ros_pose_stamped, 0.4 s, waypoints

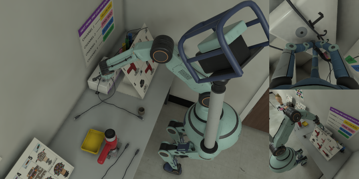R 602 -20 104, 31 -45 -84, 42 -73 54, 6, tips 0 -12 141, 9 7 145, -7 9 144. Base. Camera 53 814 1276, 23 -54 -81, -92 -39 0
pose: {position: {x: 0.6022, y: -0.0201, z: 0.1036}, orientation: {x: 0.924, y: 0.255, z: 0.092, w: 0.268}}
gripper: {position: 0.0063}
thumb: {thumb_x: 0.0000, thumb_y: -0.0116, thumb_z: 0.1413}
index: {index_x: 0.0089, index_y: 0.0066, index_z: 0.1454}
middle: {middle_x: -0.0065, middle_y: 0.0087, middle_z: 0.1442}
base: {forward: 0.0000, left: 0.0000, turn_left: 0.000}

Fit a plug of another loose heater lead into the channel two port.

pose: {position: {x: 0.6023, y: -0.0200, z: 0.1043}, orientation: {x: 0.924, y: 0.255, z: 0.092, w: 0.270}}
thumb: {thumb_x: 0.0000, thumb_y: -0.0137, thumb_z: 0.1413}
index: {index_x: 0.0111, index_y: 0.0073, index_z: 0.1455}
middle: {middle_x: -0.0082, middle_y: 0.0093, middle_z: 0.1444}
base: {forward: 0.0001, left: 0.0001, turn_left: 0.000}
